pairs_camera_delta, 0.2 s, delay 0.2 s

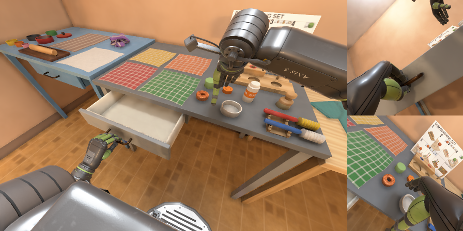R 151 -84 445, 0 69 73, 37 -67 64, 96, tips 15 -12 123, 21 106 124, 4 106 125, -13 107 122, -28 104 102. L -238 104 547, 37 -29 88, -19 91 38, 0, tips 15 -43 124, 21 -50 123, 5 -47 122, -13 -48 121, -29 -57 110. Base. Head 22 47. Camera 1226, 0 -68 -73

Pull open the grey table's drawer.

R: position x=+0 y=+0 z=+0 rotation rx=+0.1 ry=+0.0 rz=+0.0 | L: position x=-4 y=+7 z=-11 rotation rx=-0.2 ry=+0.3 rz=-0.4 grip=+1 thumb thumb_x=+7 thumb_y=-41 thumb_z=-27 index index_x=-2 index_y=+18 index_z=-10 middle middle_x=+0 middle_y=+7 middle_z=-4 ring ring_x=+2 ring_y=+5 ring_z=-2 little little_x=+1 little_y=+5 little_z=-1
